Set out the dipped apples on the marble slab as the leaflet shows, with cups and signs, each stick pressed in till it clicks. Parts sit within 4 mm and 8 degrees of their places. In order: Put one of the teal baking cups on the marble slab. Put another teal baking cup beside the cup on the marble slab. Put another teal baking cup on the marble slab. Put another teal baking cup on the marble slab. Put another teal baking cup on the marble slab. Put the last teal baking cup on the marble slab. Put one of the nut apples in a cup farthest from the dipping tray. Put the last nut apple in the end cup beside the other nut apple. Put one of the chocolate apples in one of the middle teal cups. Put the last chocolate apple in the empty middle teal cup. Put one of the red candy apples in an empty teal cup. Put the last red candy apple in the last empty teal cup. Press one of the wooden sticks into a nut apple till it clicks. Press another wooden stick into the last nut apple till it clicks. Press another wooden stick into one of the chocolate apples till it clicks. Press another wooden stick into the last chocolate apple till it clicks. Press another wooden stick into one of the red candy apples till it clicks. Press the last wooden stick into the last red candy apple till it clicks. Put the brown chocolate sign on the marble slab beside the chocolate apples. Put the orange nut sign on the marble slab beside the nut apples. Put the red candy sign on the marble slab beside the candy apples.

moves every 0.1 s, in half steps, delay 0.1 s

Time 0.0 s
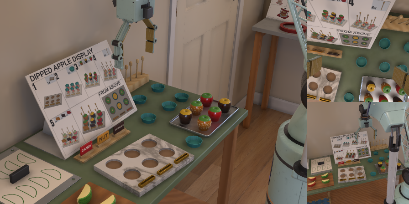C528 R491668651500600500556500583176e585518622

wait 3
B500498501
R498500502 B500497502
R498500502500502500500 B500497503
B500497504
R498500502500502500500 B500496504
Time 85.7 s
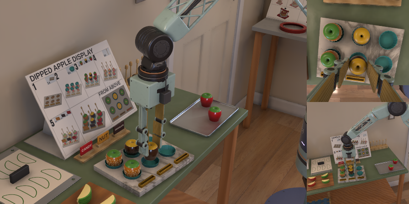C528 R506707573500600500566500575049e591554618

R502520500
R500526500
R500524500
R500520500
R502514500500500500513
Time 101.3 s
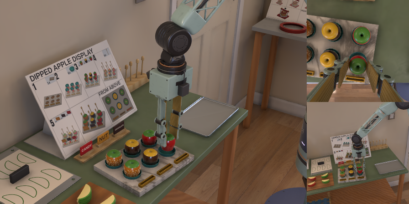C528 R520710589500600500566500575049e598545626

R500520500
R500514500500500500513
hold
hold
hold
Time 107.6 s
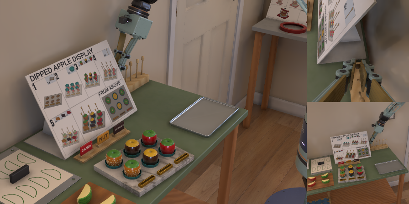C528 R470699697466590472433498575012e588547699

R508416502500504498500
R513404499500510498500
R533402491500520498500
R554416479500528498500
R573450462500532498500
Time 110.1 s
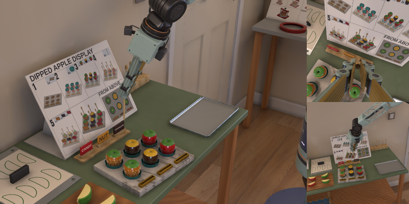C528 R483678603464592517541500591012e604539629

R482508392500524500500
R484510394500516502500
R483512396
R486516419
R491520447
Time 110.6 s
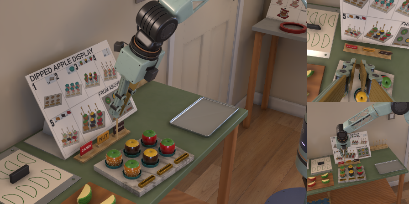C528 R479680575467592523556499583012e597553611

R495518476
hold
hold
hold
R500500500500500498500
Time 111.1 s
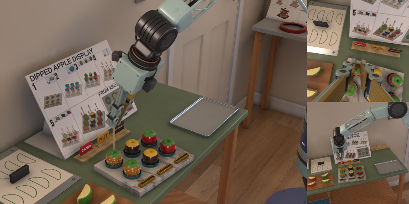C528 R478683570466592521555501584012e596554610

R500502500
R498506502
R498510502
R498510502
R500512500
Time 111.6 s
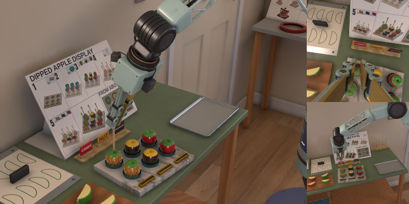C528 R478684570467592522555500584012e595555609

R500512500
R500512500
R502512500
R502512500
R500512500
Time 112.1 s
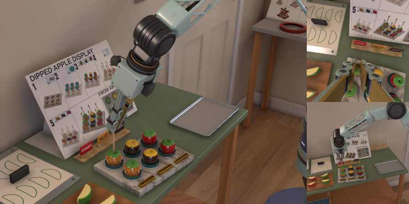C528 R478687570467592522555500584012e595556609

R500514500
R500518500500500498500
R500516500
R498516500
R498518500
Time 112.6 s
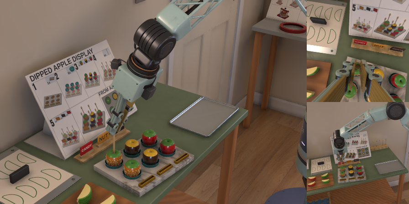C528 R478689570467592522555500584012e594557608

R500522500
R500524502
R500520502
hold
R500520500
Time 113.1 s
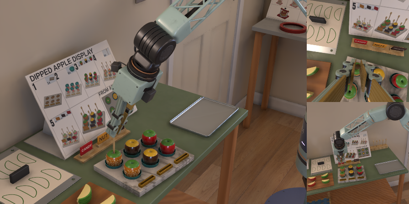C528 R478691570467592522555500584012e593558608

hold
hold
R500508502
R500502502500500498513
hold
hold
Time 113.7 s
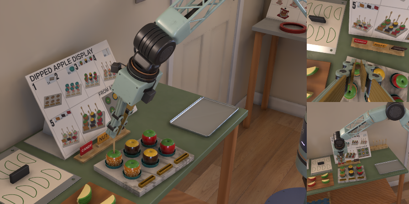C528 R478692570467592522555499584011e593558608

R498500500
hold
hold
hold
hold
R500472500
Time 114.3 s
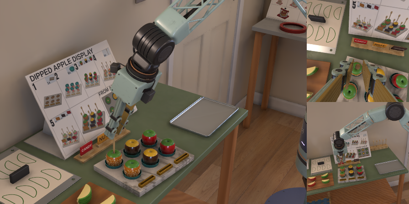C528 R478692570467592522555499584025e593558608

R502440502
R504410509498500500500
R505408524497502497500
R511434555497502495500
R519468586497500495500
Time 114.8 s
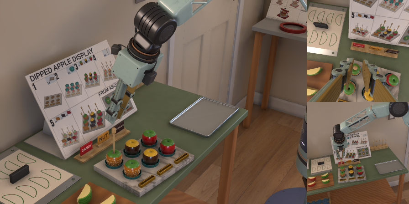C528 R479674574468592521555500583025e599549615

R521498603495500495500
R524506607495500495500
R524512607497500493500
R524512607497500493500
R522512607497502493500
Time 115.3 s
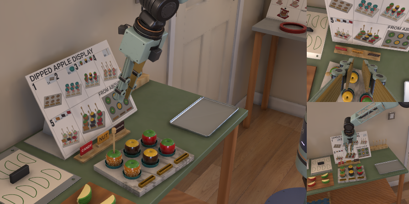C528 R485674601471594517554502584025e604538632

R524512607497502493500
R523512605499502494500
R522512607499500494500
R522512607497500493500
R522512609497502493497
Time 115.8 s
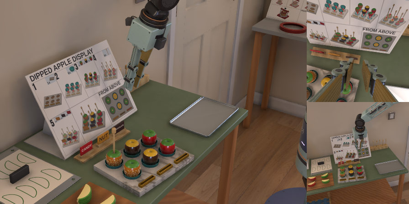C528 R491677629474596514554503584025e608532648

R518514608499502494500
R512514607499500496500
R510512608499500496500
R506512608497502495500
R499514608497502493500
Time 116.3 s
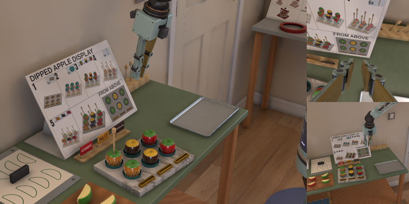C528 R494680658478597510554504584022e608530663

R493514609499500494500
R479516606499500496500
R468514602499500496500
R451514596
R440514588500502498500
